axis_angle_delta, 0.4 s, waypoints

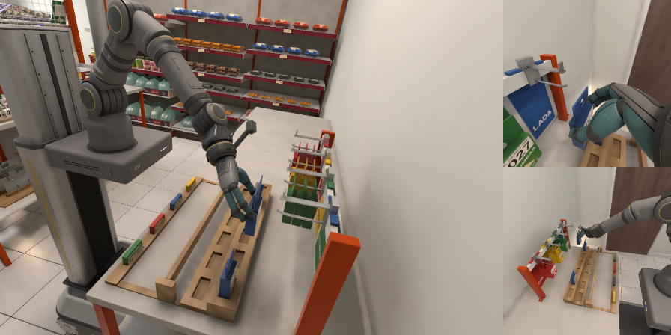R 597 -240 1005, 70 1 -71, 0 -100 0, 45, tips 13 10 105, 17 68 105, 3 68 105. Base. Camera 650 -632 1313, -15 86 -48, 97 23 11

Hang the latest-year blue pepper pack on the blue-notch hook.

position: 3.1 -3.5 0.0; rotation: -0.71 -0.70 0.06 0.4; gripper: 3.0; thumb: 0.0 1.2 -0.1; index: 0.0 -0.7 -0.1; middle: 0.0 -0.4 0.0
base: 0.0 0.0 0.0
